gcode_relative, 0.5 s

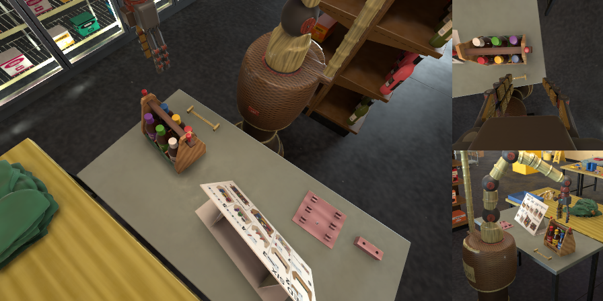R 470 -279 338, 0 1 -100, -14 -99 -1, 72. Base. Camera 795 222 812, -39 -22 -89, -60 79 6

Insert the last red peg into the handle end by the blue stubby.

G91 G1 X-3.0 Y0.1 Z0.4 A0.0 B0.0 C-0.1 S132.0
